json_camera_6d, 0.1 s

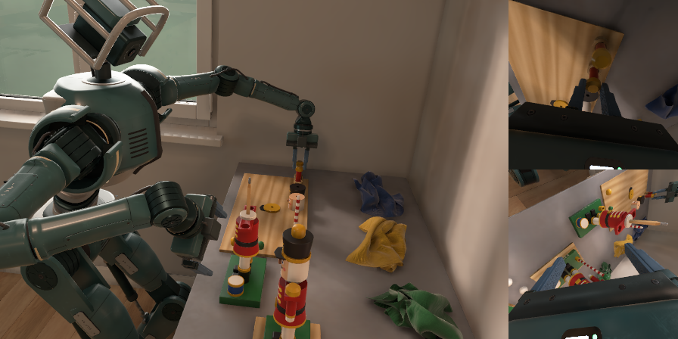R -82 146 933, 29 43 85, 21 -90 38, 110. L 165 -13 1684, -7 97 22, 99 9 -8, 27. Base. Camera 1501, 5 -91 -41
{"right": {"position": [-0.082, 0.146, 0.933], "rotation": [-0.932, -0.070, 0.356, 0.212, -0.901, 0.379], "gripper": 0.110}, "left": {"position": [0.165, -0.013, 1.684], "rotation": [0.098, -0.214, 0.972, 0.993, 0.089, -0.080], "gripper": 0.027}, "base": [0.000, 0.000, 0.000]}

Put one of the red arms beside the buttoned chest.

{"right": {"position": [-0.082, 0.146, 0.933], "rotation": [-0.932, -0.070, 0.356, 0.212, -0.901, 0.379], "gripper": 0.110}, "left": {"position": [0.166, -0.037, 1.672], "rotation": [0.098, -0.214, 0.972, 0.993, 0.088, -0.081], "gripper": 0.019}, "base": [0.000, 0.000, 0.000]}
